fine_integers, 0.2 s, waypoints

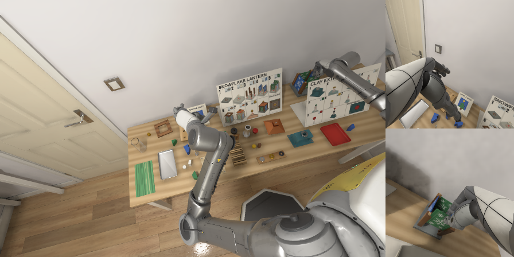R 601 -630 949, 3 -1 -100, 92 -38 3, 0, tips 17 42 134, 18 58 135, 7 48 68, -12 46 61. L 607 223 1259, 45 -52 -72, -82 -55 -11, 104, tips 9 10 133, 25 -112 135, 7 -113 135, -11 -113 131. Base. Camera 193 363 1853, 50 -14 -86, -49 -86 -15
60067,-63043,94862,25882,17366,266,0,1720,4228,13386,1822,5763,13514,693,4828,6841,-1156,4614,6092,60709,22307,125851,23551,-13249,10194,10370,877,988,13310,2489,-11246,13485,650,-11255,13531,-1135,-11322,13129,0,0,0

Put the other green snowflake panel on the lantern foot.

60062,-63111,93673,26333,17634,-320,0,2026,4747,13260,1918,5086,13268,693,4827,6893,-1111,4641,6036,60726,22304,125840,23541,-13242,10196,10370,878,986,13311,2493,-11248,13484,651,-11251,13532,-1136,-11322,13129,-2,17,3
